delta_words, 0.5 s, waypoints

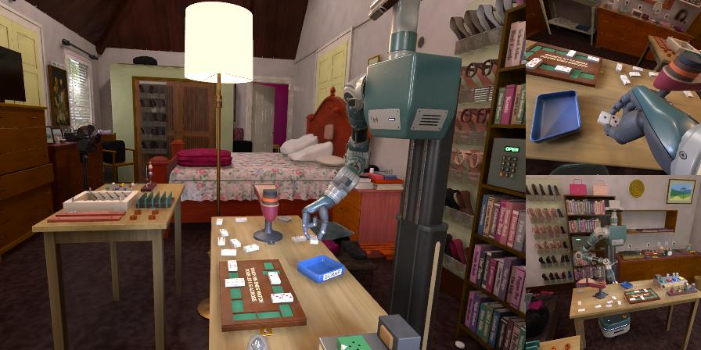R 175 354 935, -4 93 -37, -100 -1 8, 10, tips 15 29 124, 15 63 126, 6 44 64, -10 41 58, -22 40 53. Base. Camera 1217, 1 17 99, 100 -3 0

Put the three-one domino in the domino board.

R left 12 up 10 near 91 ccw 15 close 10t501508498i501492498m500501499r500500500l500500499 B499500500
